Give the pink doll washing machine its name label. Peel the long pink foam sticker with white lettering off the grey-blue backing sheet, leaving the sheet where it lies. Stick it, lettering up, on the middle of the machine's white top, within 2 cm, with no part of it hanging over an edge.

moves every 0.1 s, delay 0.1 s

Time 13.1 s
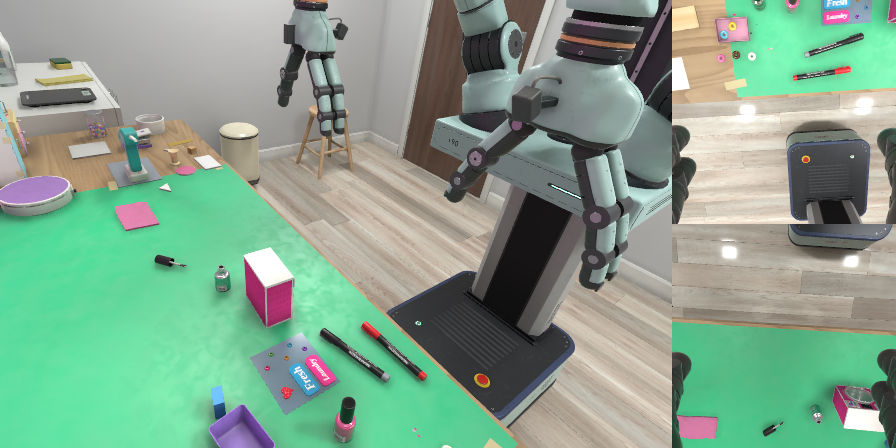C533 R488552440500600500559500420152t500408677i515590678m485590678e539448504 L556549343500600500441500580153t500592677i515409678m485409678e632447377

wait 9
R499500498499501500500 L499501500
R495500487497507499500 L494505499499500501500t500496500i500504500m500504500
R491500475494513499500 L487510498498499502500t500493500i500508500m500508500
R489500469492516499500 L481514496497499503500t500490500i500510500m500510500
R489500468491517499500 L479516496496499504500t500490500i500510500m500510500
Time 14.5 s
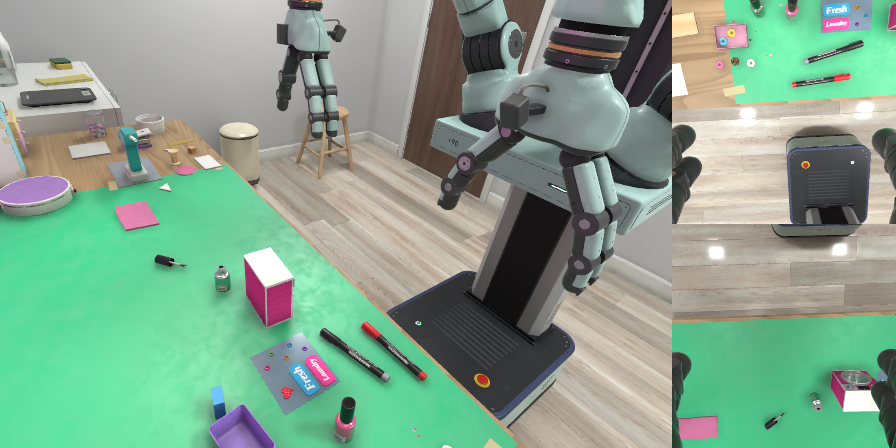C533 R485552433501600494549495413152t500408677i515590678m485590678e538449502 L552552342498600498440501580148t500586677i515416678m485416678e630449376

R489500469491517499500 L477516497495499504500t500491500i500510500m500510500
R489500469491517499500 L475515497495498505500t500493500i500510500m500510500
R488500468491517499500 L474515496496498505500t500494500i500510500m500510500
R488500468491516499500 L474514497495499506500t500494500i500510500m500510500
R489500469491516499500 L474514498495499506500t500493500i500511500m500511500
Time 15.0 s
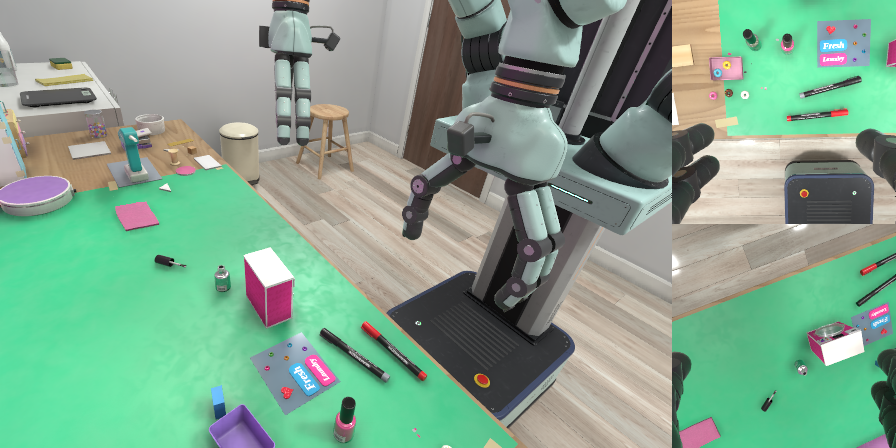C533 R480552416500598479519480404152t500408677i515590678m485590678e534454495 L539561339492599490438502578118t500573677i515432678m485432678e621453376

R489501469491517499500 L474513499495499506500t500493500i500511500m500511500
R488502468491517499500 L474514498495499507500t500492500i500511500m500511500
R489502468491517499500 L474515499495499507500t500492500i500511500m500511500
R489502468491517500500 L475516500495499507500t500491500i500511497m500511497
R488503467491517500500 L476517501495500507500t500491500i500511492m500511492
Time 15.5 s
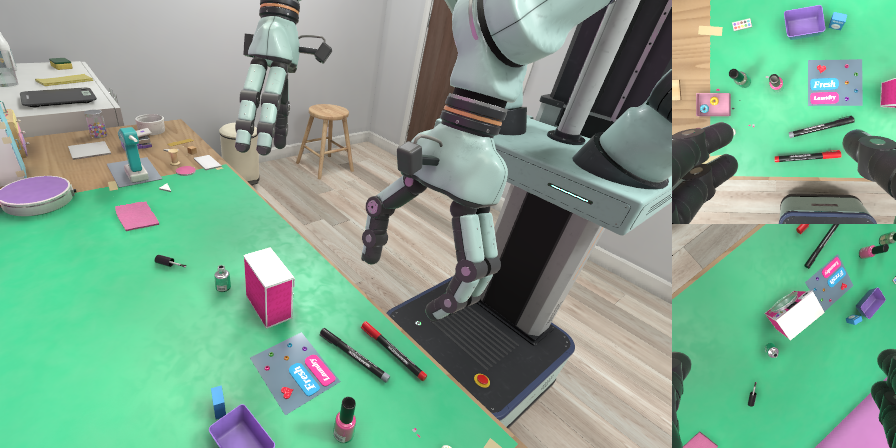C533 R475553398494594466488465407152t500408677i515590678m485590678e532459488 L525568337481596481436503577090t500561677i515449678m485449678e612459378

R488505466492516499500 L478519502495500507500t500491499i500511487m500511487
R488507465492516499500 L478521502495500506500t500492499i500510485m500510485
R488510464491517500500 L480523502496500506500t500491495i500504493m500504493
R488513463491517500500 L481523503496501506500t500490490i500503495m500503495
R487517460491517500500 L482523503497501506500t500489486
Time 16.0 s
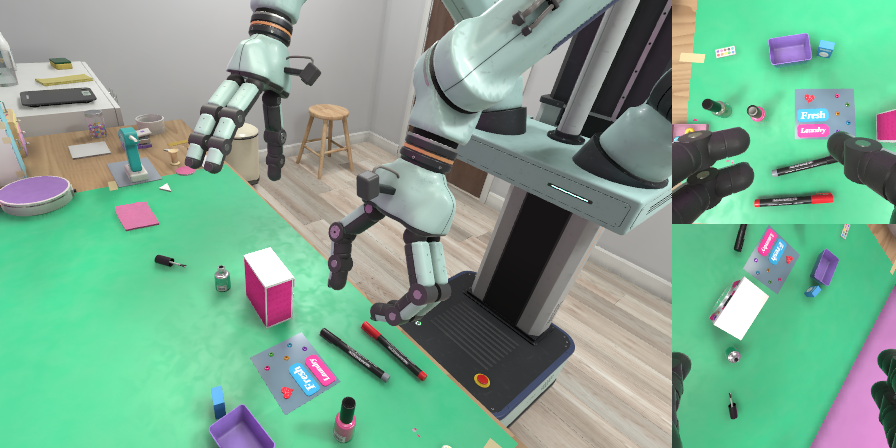C533 R469557379485588455460453421152t500408677i515590678m485590678e532466478 L513579338472592473436502576059t500546674i515465662m485465662e603465381

R486522458491517500500 L483525503497501506500t500492489e484515507
R485527458492516500500 L484525503497501506500t500497494e483515508
R486529459492514500500 L485524504497501505500t500499496e482515511
R486530461493513500500 L487522504497501505500t500499500i500501500m500501500e483514513
R488529464494512500500 L489520503498500504500t500499502i500503499m500503499
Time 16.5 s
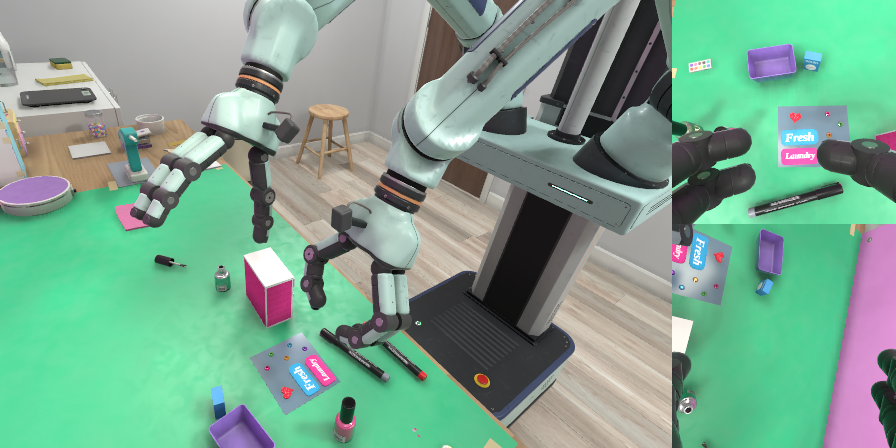C533 R462569357474582450439445442152t500408677i515590678m485590678e532481460 L504592339463588469437501577048t500537659i515466660m485466660e594473384

R490525469495510501500 L491517502498501503500t500501501i500500501m500500501
R492519477496508501500 L493513502498501503500t500499498i500499500m500499500
R496511487497504501500 L496508502
hold
hold
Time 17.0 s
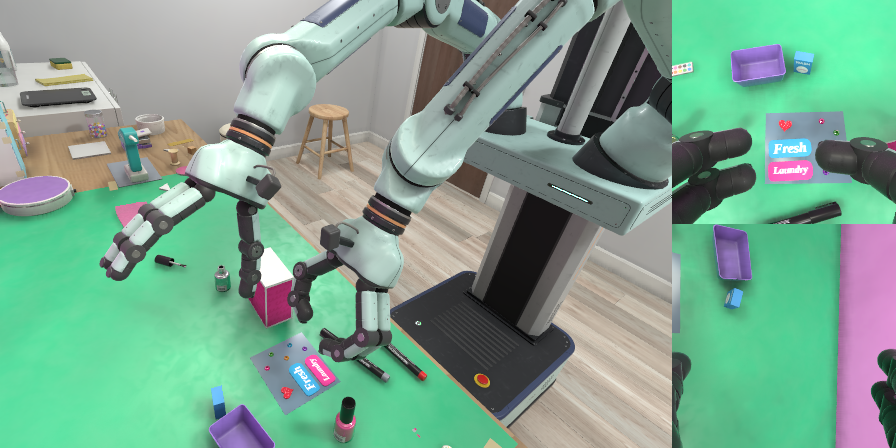C533 R459579345467579448432442455152t500408677i515590678m485590678e535499447 L500599340459585467438500578046t500535659i515467660m485467660e588478389

hold
hold
R504514493 L502508498t500498500i500503500m500503500
R510527487 L504517497t500494500i500507500m500507500
R513536483 L505523495t500491500i500510500m500510500
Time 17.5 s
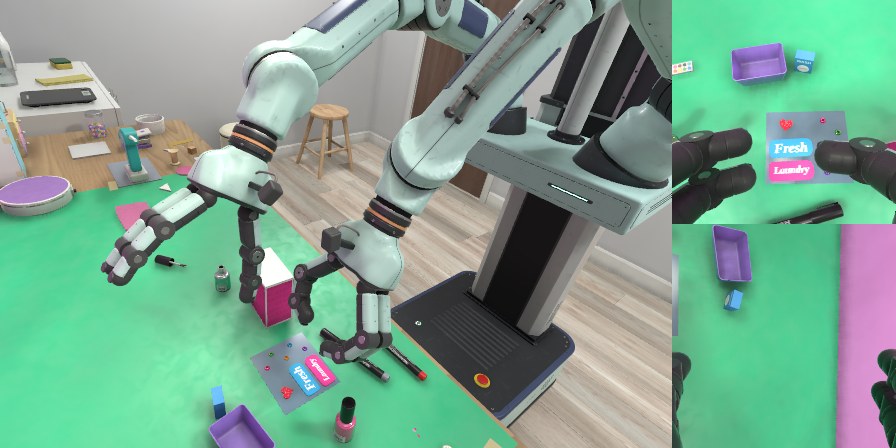C533 R460582343467579448432442455152t500408677i515590678m485590678e535500447 L501601339459585467438500578044t500534659i515468660m485468660e587479389

R511534484 L504523495t500495500i500505500m500505500
R509532489 L503520497t500497500i500505500m500505500
R506529492 L502518498t500498500i500504500m500504500
R503524496 L501516499t500498500
R501520499 L501514500t500497500
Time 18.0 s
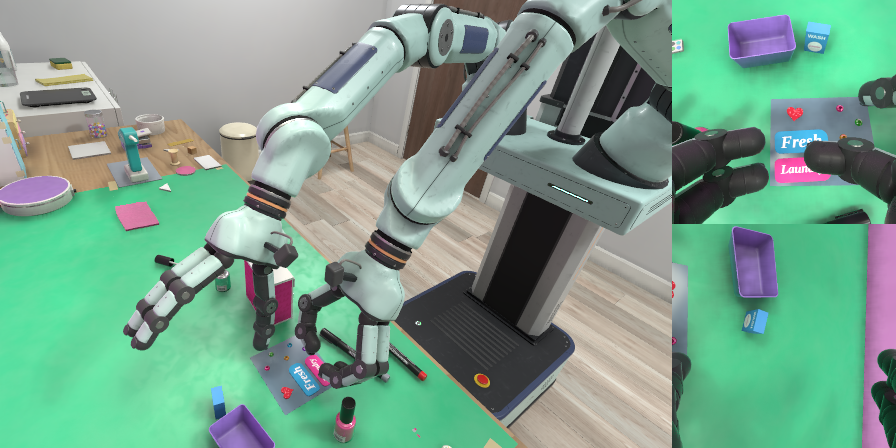C533 R465600337467579448432442455152t500408677i515590678m485590678e538515441 L503612337459585467438500578027t500526659i515477660m485477660e583486390

R500515500 L501511500t500499499
R500513500 L500509500t500496498i500504499m500504499
R500513500 L499508500t500498500i500500501m500500501
R500516500 L500509500
R500517500 L500508500i500498501m500498501
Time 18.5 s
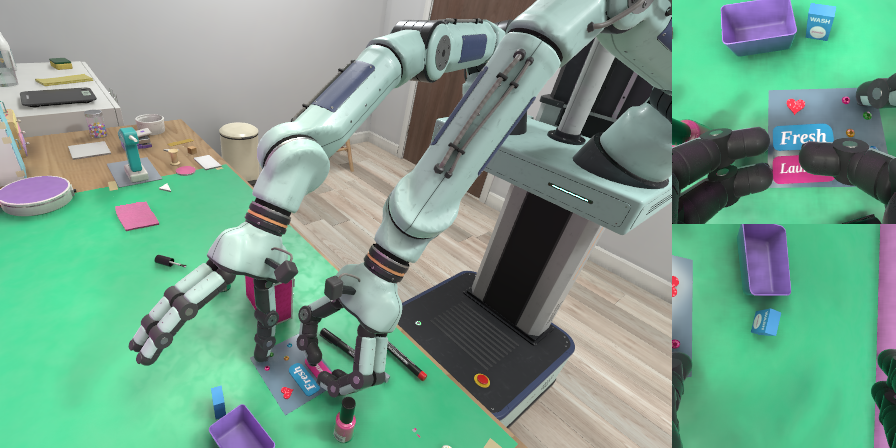C533 R465605337467579448432443455152t500409677i515590678m485590678e538521440 L503617338459585467438500578021t500523658i515480660m485480660e581491390

Rt500498499 L499506500i500499500m500499500
Rt500496499 L499504500
Rt500495498
Rt500493497
hold
Rt500492497
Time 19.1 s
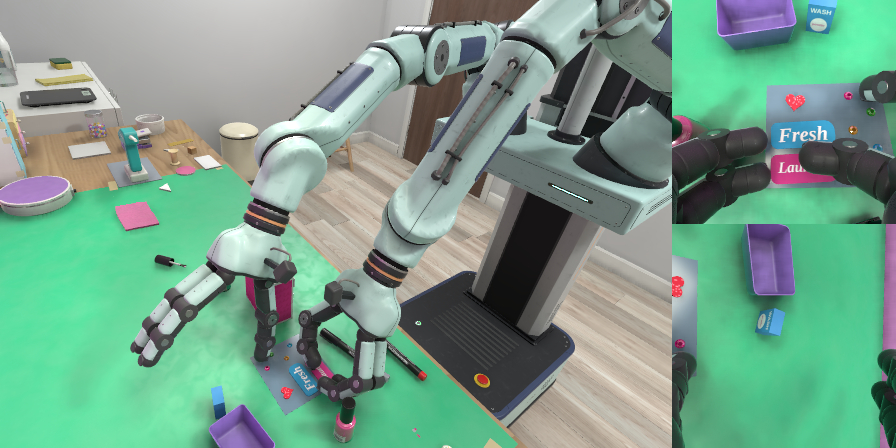C533 R465605337469580449431444454152t500412678i515590678m485590678e537523440 L503619338459585467438500578022t500523659i515479660m485479660e580493391

Rt500491496
hold
Rt500490496 L499501499
Rt500490496
Rt500490495 L499501499
Rt500489495
Rt500489495
Rt500489495
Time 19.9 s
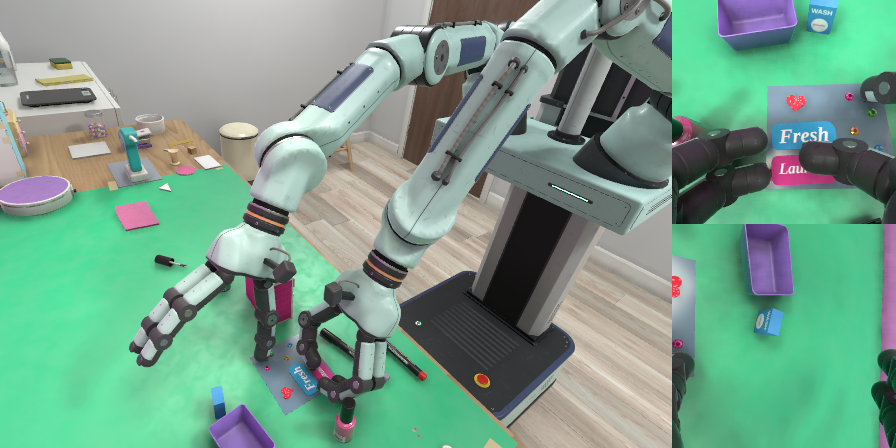C533 R465605337469580449431444454152t500410678i515590678m485590678e537523440 L503619338459585467438500578022t500523659i515479660m485479660e580493391

Rt500488494 L499501499
L499503499
Rt500488494
Rt500488494
hold
Rt500488494
Rt500487494
L499502501
L497502503
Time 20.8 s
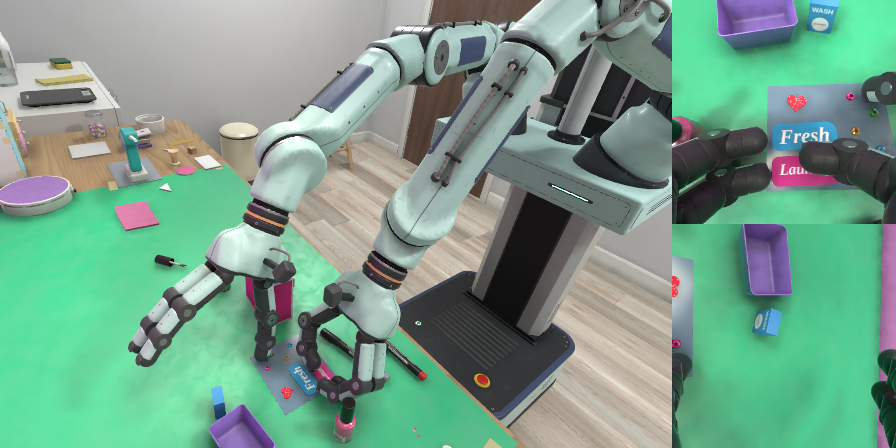C533 R465605337468580449431444455152t500409677i515590678m485590678e537523440 L503620337459585467438500578022t500523659i515479660m485479660e580493391

L495502505
Rt500487493
hold
hold
R501516500
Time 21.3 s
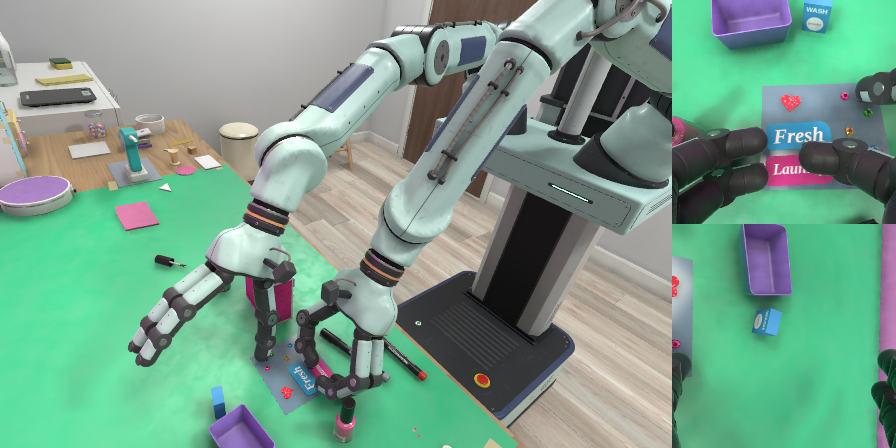C533 R465605337468580449431443455152t500409676i515590678m485590678e537523440 L502620339459585467438501578023t500523659i515479660m485477660e579493392

Rt500487494 L498501501m500502500
L498500501m500503500
hold
Rt500486494 L498499500
Lm500505499
L498499500
L498499500
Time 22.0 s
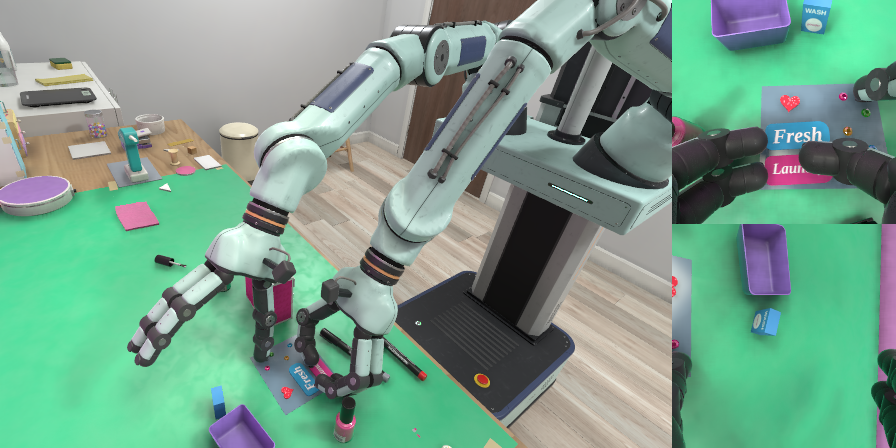C533 R465605337468580449431443455152t500408677i515590678m485590678e537523440 L502619339459585467438500578023t500523659i515479660m485476661e580493392

L498499499m500505498
Rt500488493 L498499499
Rt500489493 L498498500m500505498
L499499499m500501500
Rt500491494 L500499499m500498501
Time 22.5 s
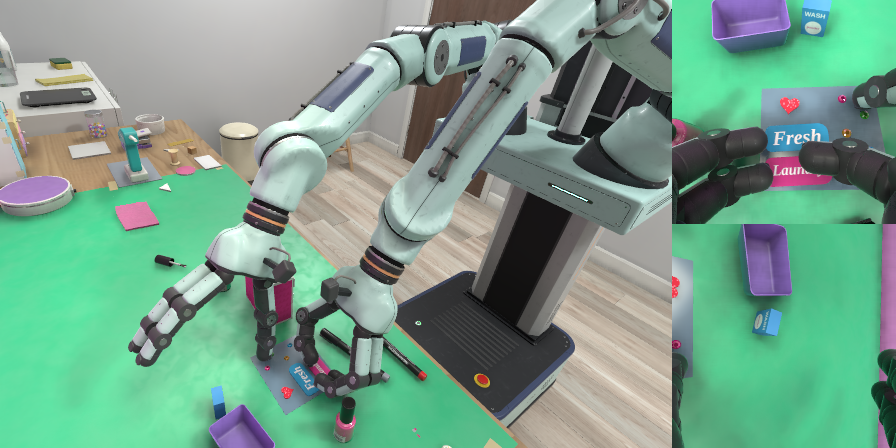C533 R465605337469580449431444455152t500405676i515590678m485590678e537523440 L502619339459585467438500578021t500523659i515479660m485481660e580492392

hold
Rt500492496 L499499499m500498500
Rt500492497
Rt500493497 L499499500
Rt500493498
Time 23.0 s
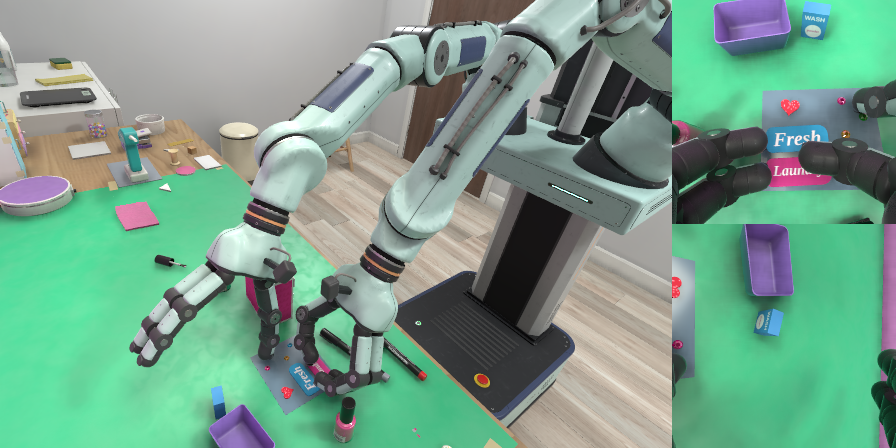C533 R465605337469580449431444454152t500405675i515590678m485590678e537523440 L502618338459585467438500578022t500523659i515479660m485479660e580492391

Rt500494498 L499499501
hold
Rt500494497 L498499501
L498500501
Rt500494497 L497500502
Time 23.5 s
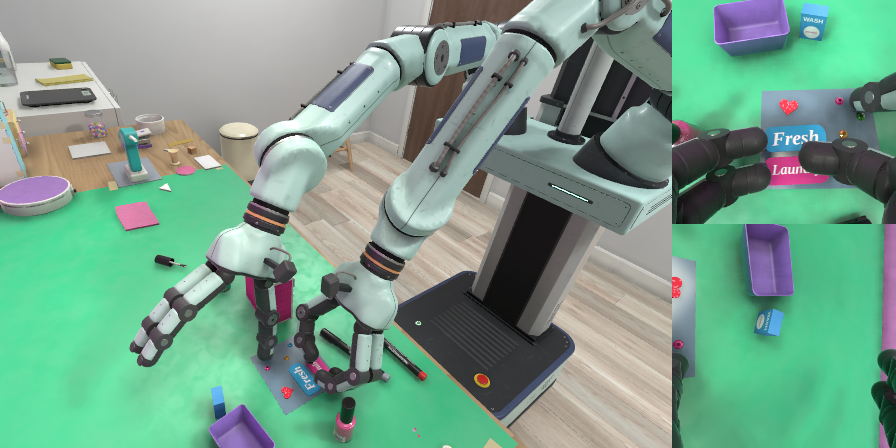C533 R465605337469580449431444454152t500406676i515590678m485590678e537523440 L502617339459585467438500578022t500523659i515479660m485479660e580491392

Rt500495497 L497500502
L497499502
L498499502
L497499502
Rt500495498 L497499503
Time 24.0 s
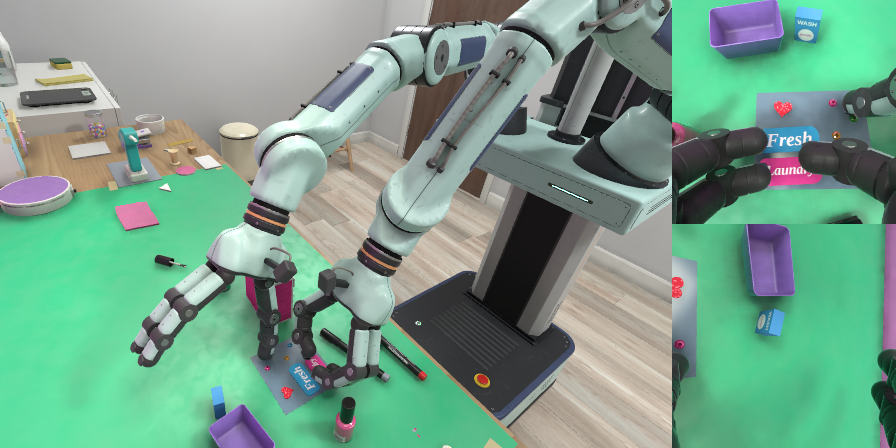C533 R465605337469581449431445454152t500407676i515590678m485590678e537523440 L501616340459585467438500578022t500523659i515479660m485479660e580491392

L496499504
Rt500496498 L496500504
L495501504
Rt500496498 L495502504
L496503505
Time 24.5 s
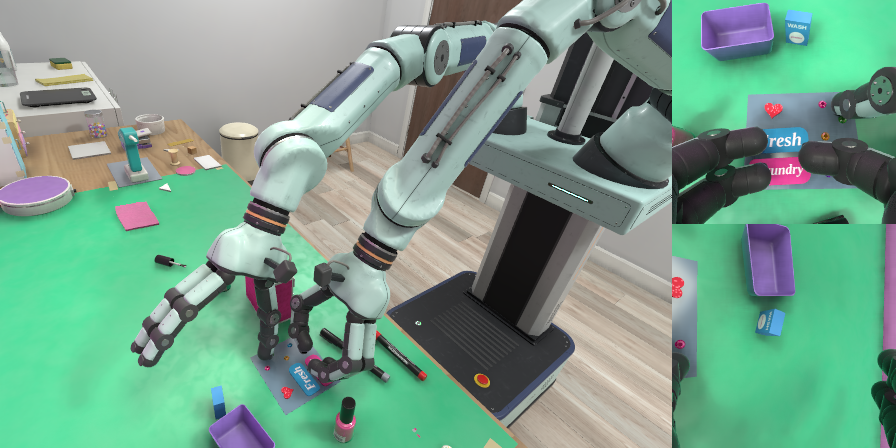C533 R466605337469581449430445454152t500407676i515590678m485590678e537523440 L499616342459585467438500578022t500523659i515479660m485479660e580491394

Rt500496499 L496504504
L497505503
L497505503
hold
Rt500496498
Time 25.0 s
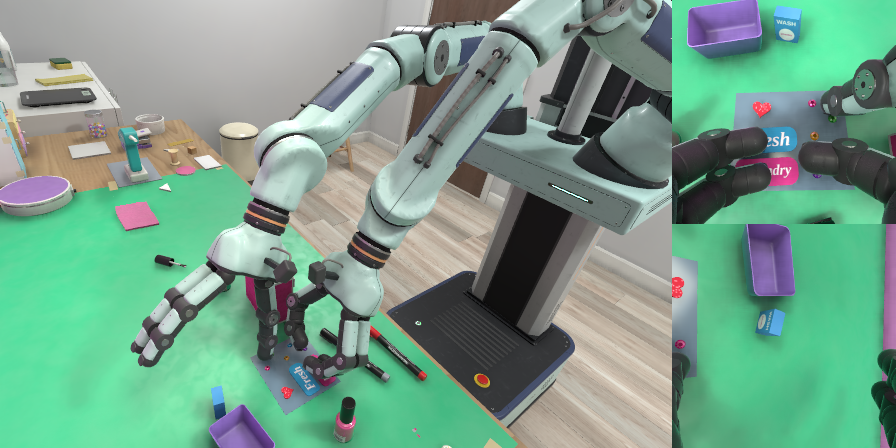C533 R466605337469581449430445454152t500408677i515590678m485590678e537523440 L497617344459585467438500578022t500523659i515479660m485479660e578493396

hold
hold
L503501494
L507502489
L508504488
Rt500497499 L507506490
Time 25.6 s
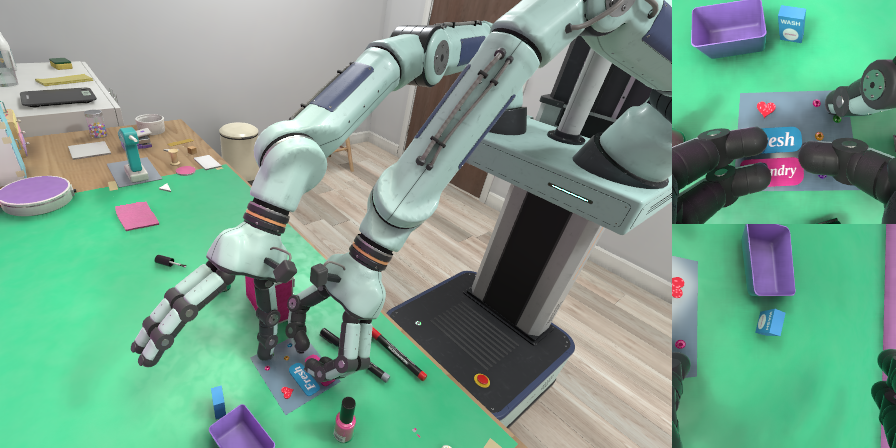C533 R466605337469581449430445454152t500408676i515590678m485590678e537523440 L498617343459585467438500578022t500523659i515479660m485479660e579492395

L503507493
L501507496
L501503496
L503498495
L504497493
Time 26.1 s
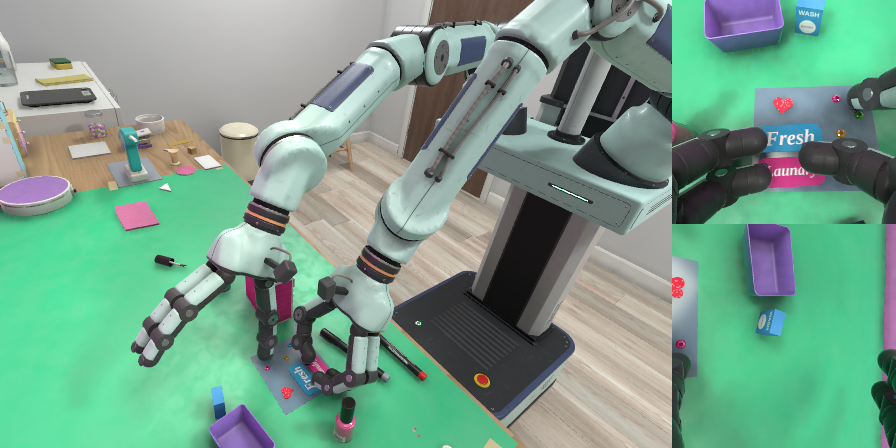C533 R466605337469581449430445454152t500408677i515590678m485590678e537523440 L501619340459585467438500578022t500523659i515479660m485479659e579493392

Rt500496498 L504499493
L502505496
L500508498
hold
Rt500497498
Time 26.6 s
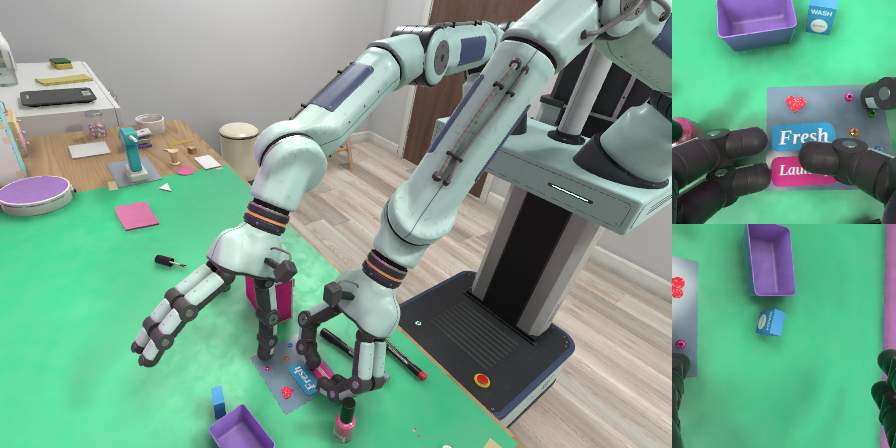C533 R466605337469581449430445454152t500408677i515590678m485590678e537523440 L503619337459585467438500578022t500523659i515479660m485479660e580493391

L500502500m500499501
hold
hold
L497502503
L495502506m500498501
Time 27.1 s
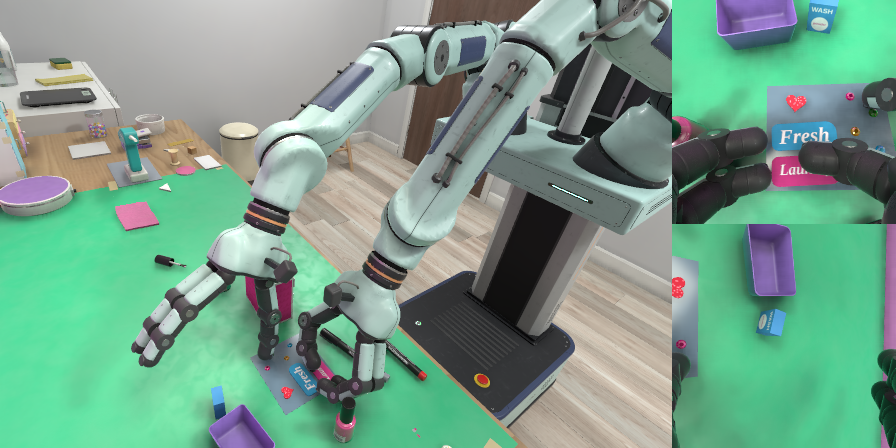C533 R466605337469581449430445454152t500408676i515590678m485590678e537523440 L503620337459585467438500578022t500523659i515479660m485479659e580493391

hold
L497502502m500500501
Lm500502501
Rt500497499
Lm500503501
Lm500503500
L498502501m500504500
L497501501
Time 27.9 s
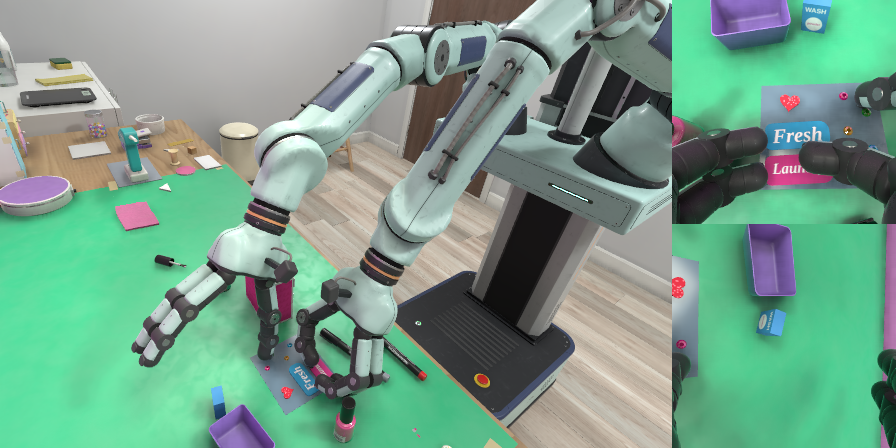C533 R466605337469581450431445454152t500408676i515590678m485590678e537523440 L502620339459585467438501578023t500523659i515478660m485476661e579493392

Rt500497499 L497500501
Lm500505499
L497499500
Lm500506498
L498499500
Lm500506497
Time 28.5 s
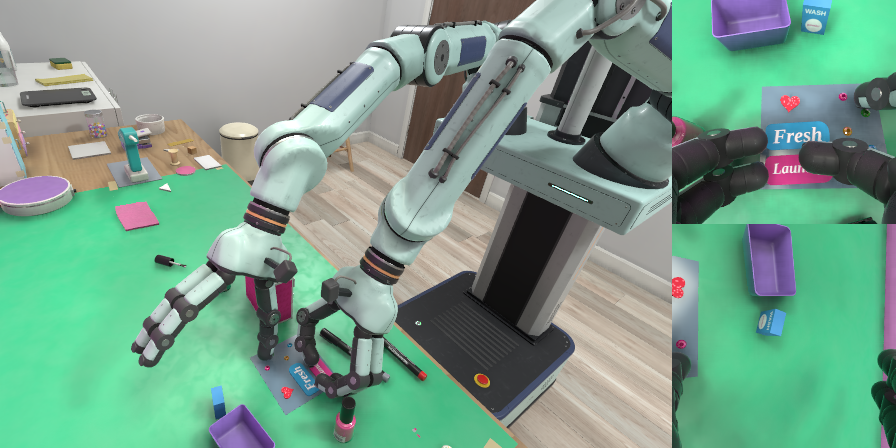C533 R466605337469581450430445454152t500408677i515590678m485590678e537523440 L502619339459585467438501578023t500523659i515478660m485477662e580493392

L498499500
Lm500506497
L498499500
L498499501
L498499501m500505497
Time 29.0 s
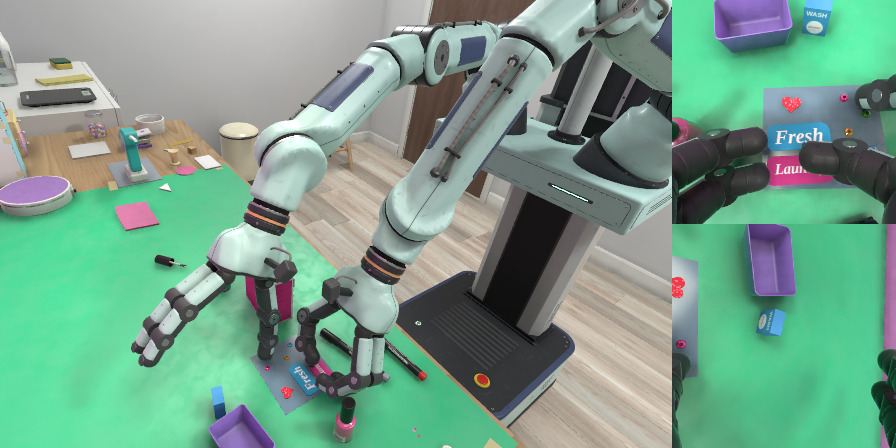C533 R466605337469581450430445454152t500408677i515590678m485590678e537523440 L502618338459585467438500578022t500523659i515479660m485478661e580492392

L498499501
hold
L498500502
L497500502
Rt500497499 L497499502
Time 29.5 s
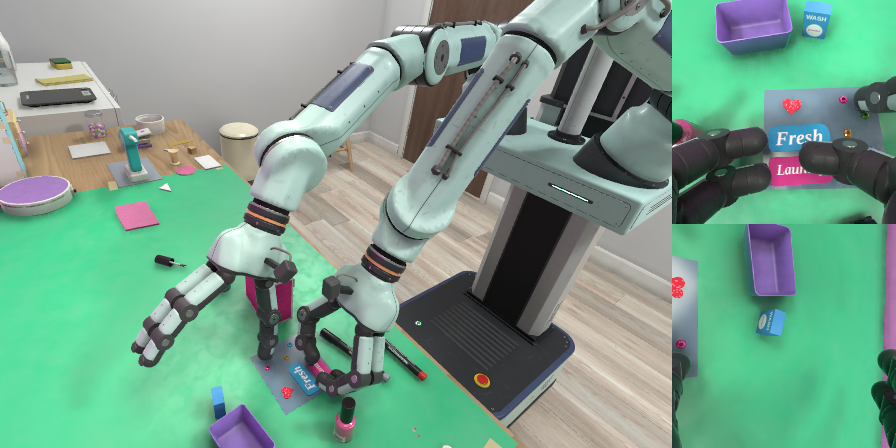C533 R466605337469581450430445454152t500408677i515590678m485590678e537523440 L502618338459585467438500578022t500523659i515479660m485479660e580492392

hold
L497500503m500504499
L497500503
L496500504
L496501504
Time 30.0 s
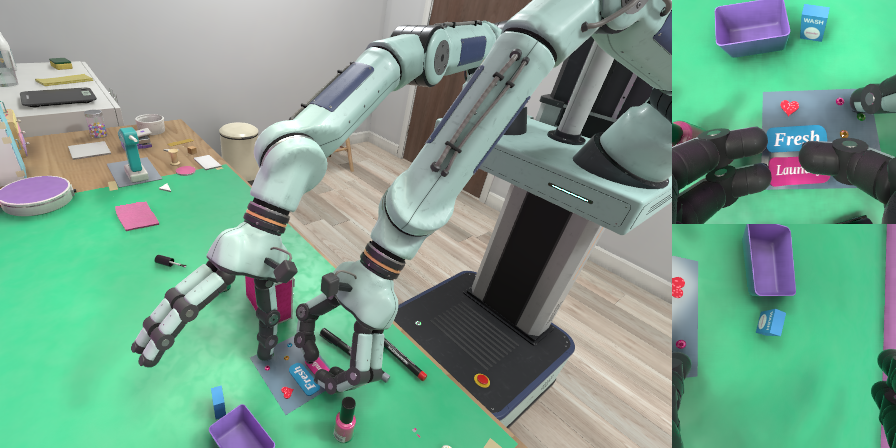C533 R466605337469581450431445454152t500408677i515590678m485590678e537523440 L502617339459585467438501578022t500523659i515479660m485479659e580491392

L496501504m500503500
L496501504
L495500505
L495500506
L494501506
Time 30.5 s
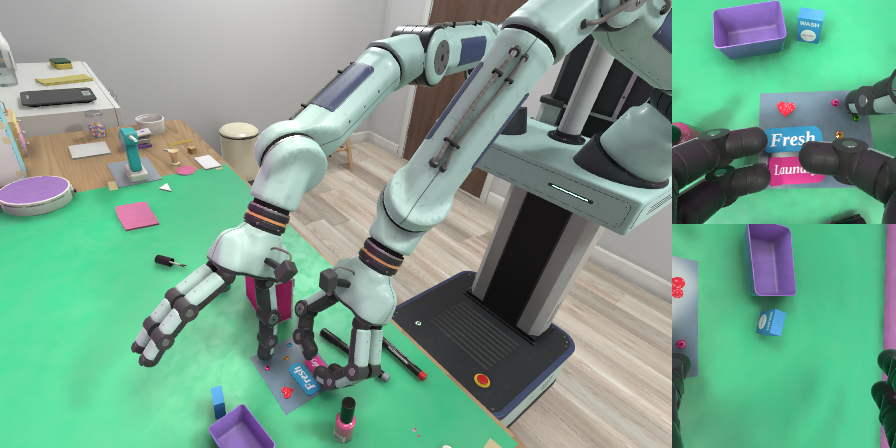C533 R466605337469581450431445454152t500408677i515590678m485590678e537523440 L501616340459585467438501578022t500523659i515478660m485479660e580490393

L495502506
L495500504m500498501
L495501505
Rt500497498 L495502505m500497501
L495503504e499502501
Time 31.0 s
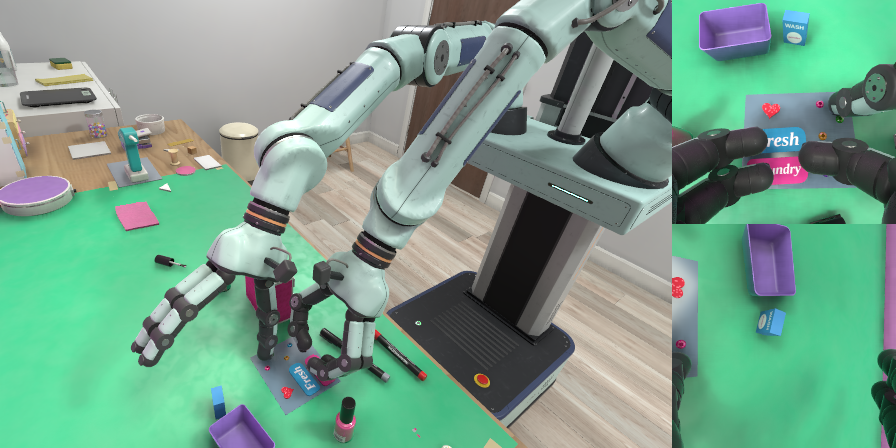C533 R466605337469581449430445454152t500408677i515590678m485590678e537523440 L499615343459585467438500578021t500523659i515478660m485480660e579491395

L496504504m500499500e499503500
L497506503
L498505502
hold
Rt500497499
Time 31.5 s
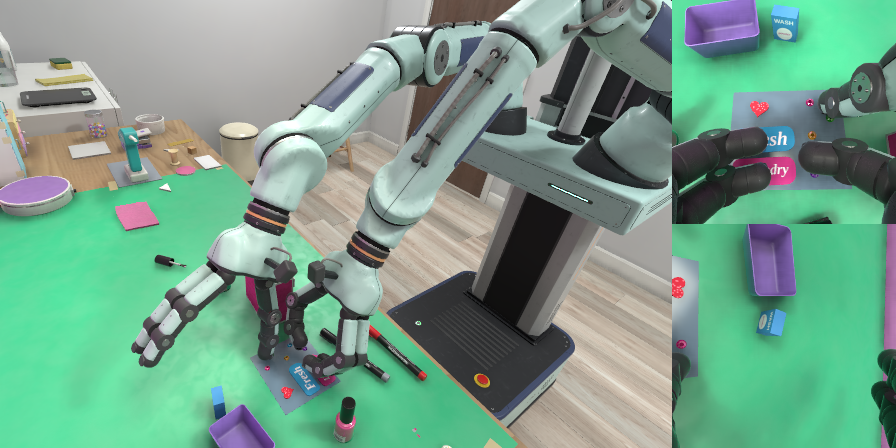C533 R466605337470581450430445454152t500408676i515590678m485590678e537523440 L497617345459585467437500578022t500523659i515478660m485479660e578493395

hold
hold
Rt500498500 L503501494
L506501489
L508504487
Rt500498499 L507506490
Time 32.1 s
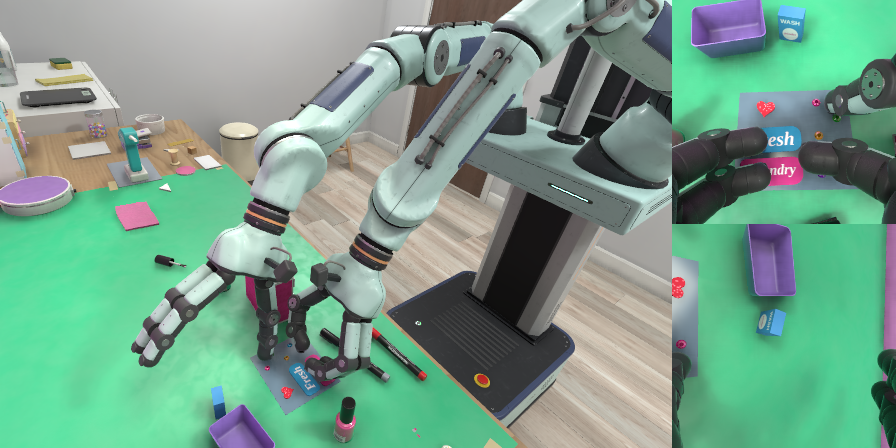C533 R466605337469581450430445454152t500408677i515590678m485590678e537523440 L498617343459585467438500578022t500523659i515478660m485479660e579492394

L504508494
L501507497
L501503496
L503497494
L504497493
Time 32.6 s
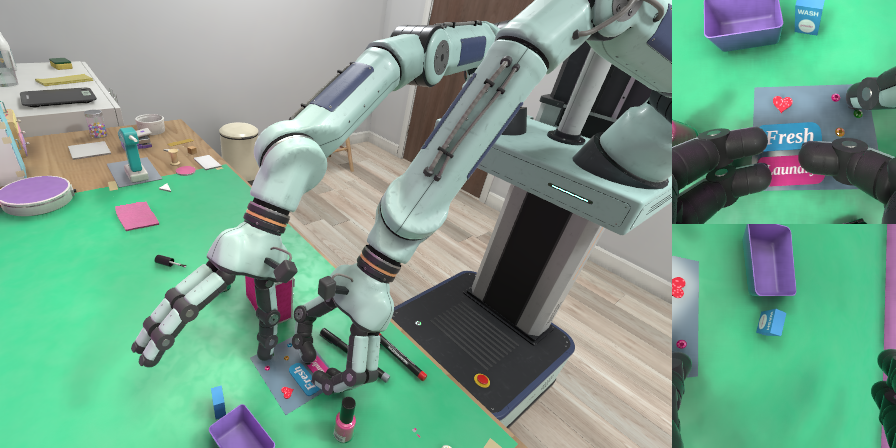C533 R466605337470581450430445454152t500408677i515590678m485590678e537523440 L501619340459585467438500578022t500523659i515479660m485479660e579493392

L504500494
L502505496
L500507497
Rt500497498 L499506499
hold
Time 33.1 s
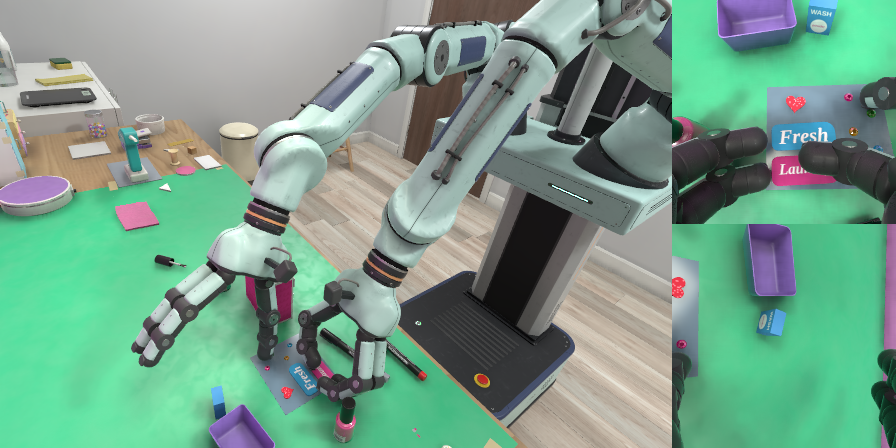C533 R466605337470581450430445454152t500408677i515590678m485590678e537523440 L503619338459585467438500578022t500523659i515478660m485479660e580493391

L499502500
hold
hold
L497502503
Rt500498500 L495501506m500499501
Rt500499500
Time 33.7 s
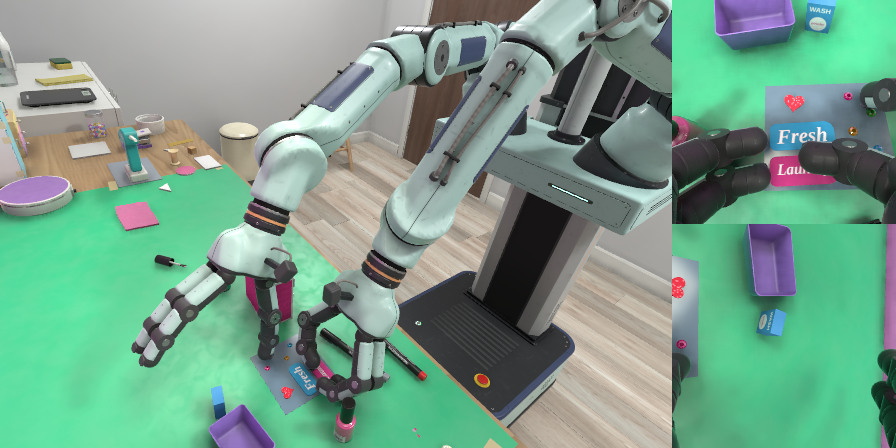C533 R466605337469581450430445454152t500408676i515590678m485590678e537523440 L503620338459585467438500578022t500523659i515478660m485479660e580493391

L497502502
Lm500503500
Rt500499500
hold
Lm500504499
L498502501
L498501501m500505499
L498500501
Rt500498499 Lm500506499
L497499501m500506498
hold
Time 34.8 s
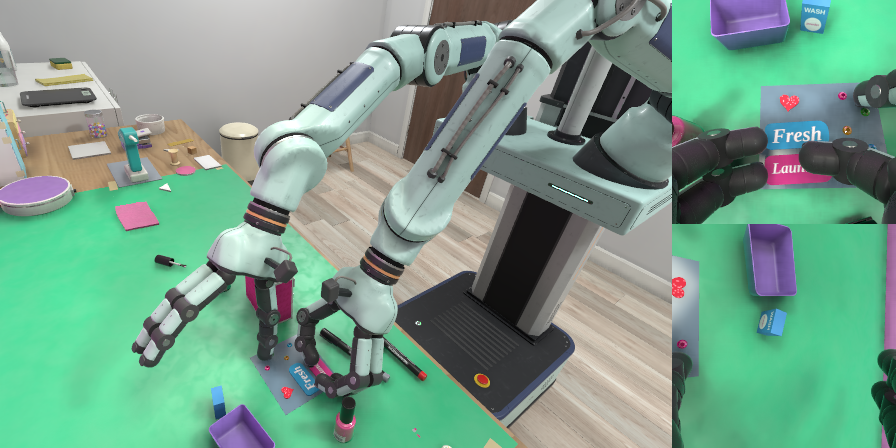C533 R466605337470581450430445454152t500409677i515590678m485590678e537523440 L502619339459585467438501578023t500523659i515478660m485476661e580493392

Rt500498499 L498499500m500507497
L498499500
L498499500m500507496
hold
L498499501m500507497
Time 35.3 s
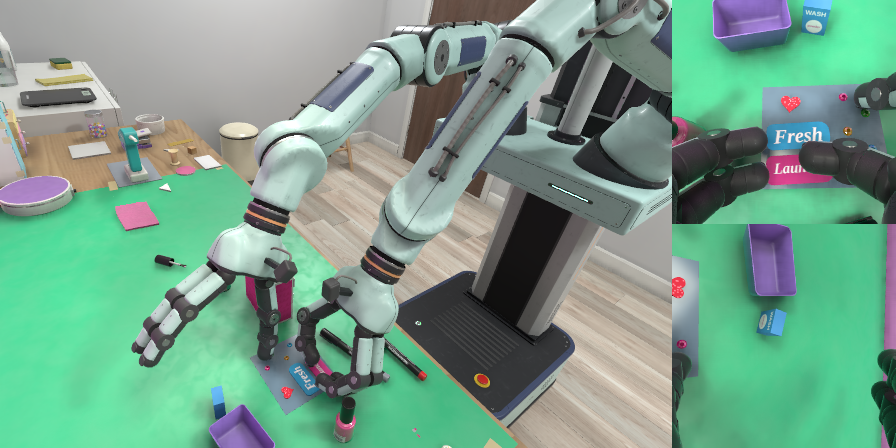C533 R466605337470581450430445454152t500408677i515590678m485590678e537523440 L502619339459585467438500578023t500523659i515478660m485477661e580492392

Lm500507497
L498500501
hold
hold
Lm500506497
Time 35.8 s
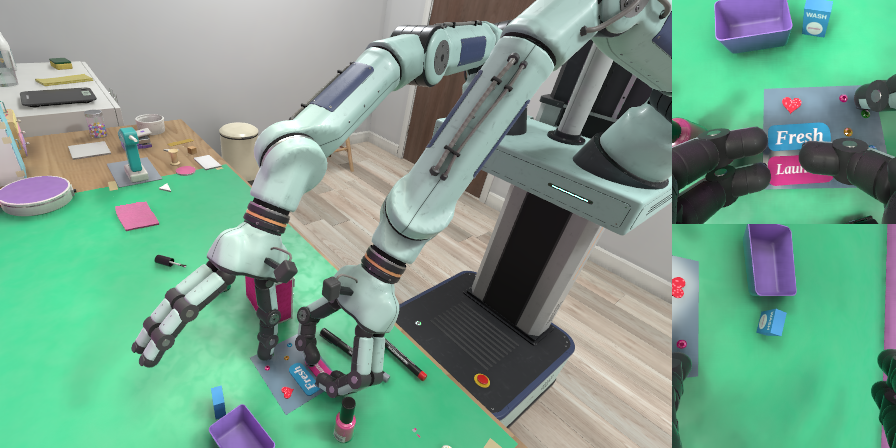C533 R466605337470581450430445454152t500408677i515590678m485590678e537523440 L502618338459585467438501578022t500523659i515478660m485479660e580492392

hold
hold
L498500501
Rt500499499 L498499501
L498499502
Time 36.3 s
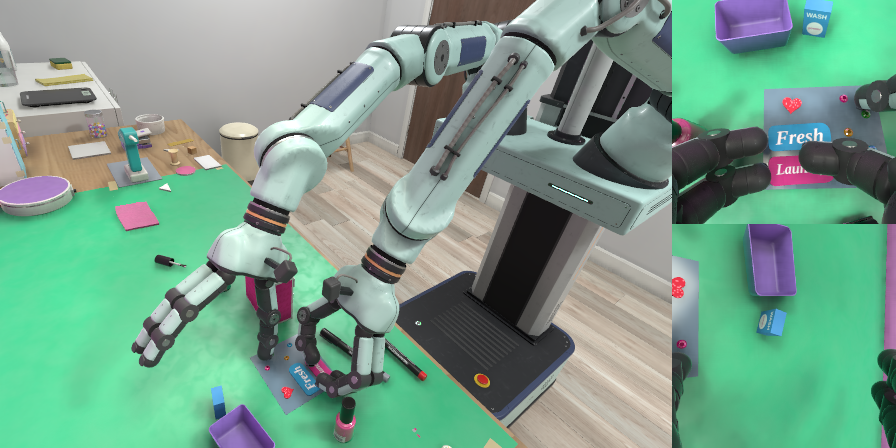C533 R466605337470581450430445454152t500408677i515590678m485590678e537523440 L502618338459585467438500578022t500523659i515478660m485479660e580492391

Lm500505498
Rt500499500 L497500502
L497500502
Rt500500501 L497499503
L497500503m500504499
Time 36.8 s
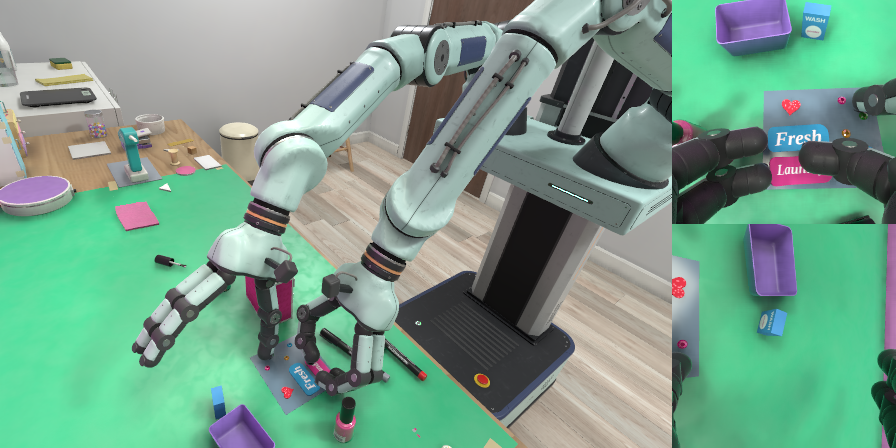C533 R466605337470581450430445454152t500409677i515590678m485590678e537523440 L502617339459585467438501578021t500523659i515478660m485479659e580491391

L497501503
Lm500502500
Lm500501500
L498502501
Rt500499499 Lm500500501
